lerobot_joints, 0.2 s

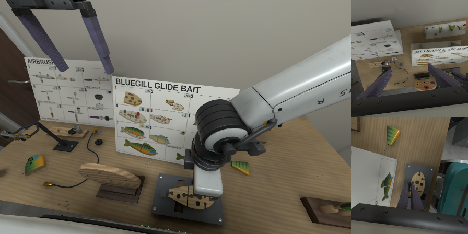R joints 129 11 -119 130 -66 54 11, 263 -43 68, -1 -1 -100, -100 1 1, 9. L joints 148 43 -126 85 128 -102 33, 440 296 322, 0 0 -100, 0 -100 0, 128. Torso joints 389. Base. Head 7 46. Camera 150 10 459, 69 8 -72, 12 -99 0
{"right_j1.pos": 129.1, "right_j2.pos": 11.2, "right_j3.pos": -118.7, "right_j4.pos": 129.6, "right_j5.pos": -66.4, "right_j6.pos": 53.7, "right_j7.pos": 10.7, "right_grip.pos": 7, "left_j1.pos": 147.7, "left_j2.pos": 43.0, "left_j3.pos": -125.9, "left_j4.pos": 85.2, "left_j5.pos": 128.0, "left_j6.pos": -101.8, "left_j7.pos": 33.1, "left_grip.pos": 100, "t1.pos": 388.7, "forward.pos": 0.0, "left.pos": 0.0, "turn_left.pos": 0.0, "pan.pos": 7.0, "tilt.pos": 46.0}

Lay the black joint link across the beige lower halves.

{"right_j1.pos": 128.2, "right_j2.pos": 8.5, "right_j3.pos": -118.9, "right_j4.pos": 129.5, "right_j5.pos": -68.0, "right_j6.pos": 51.8, "right_j7.pos": 13.6, "right_grip.pos": 0, "left_j1.pos": 147.7, "left_j2.pos": 43.1, "left_j3.pos": -125.9, "left_j4.pos": 85.2, "left_j5.pos": 128.0, "left_j6.pos": -101.8, "left_j7.pos": 33.1, "left_grip.pos": 100, "t1.pos": 388.7, "forward.pos": -0.1, "left.pos": 0.0, "turn_left.pos": 0.0, "pan.pos": 6.8, "tilt.pos": 46.1}
